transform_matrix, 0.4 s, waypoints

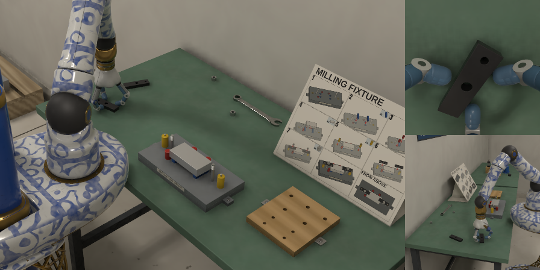R 389 317 3, -1 0 -100, 98 22 -1, 48, tips 0 -32 132, 27 16 133, -27 16 133. Base. Camera -596 -1168 1196, 56 58 -60, 74 -67 4
matrix: -0.217 0.976 -0.007 0.389 0.976 0.217 0.001 0.317 0.002 -0.006 -1.000 0.003; gripper: 0.048; thumb: 0.000 -0.032 0.132; index: 0.027 0.016 0.133; middle: -0.027 0.016 0.133
base: 0.000 0.000 0.000

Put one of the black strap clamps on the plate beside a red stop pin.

matrix: -0.217 0.976 -0.005 0.389 0.976 0.217 0.002 0.316 0.003 -0.004 -1.000 -0.001; gripper: 0.045; thumb: 0.000 -0.029 0.132; index: 0.025 0.015 0.133; middle: -0.025 0.015 0.132
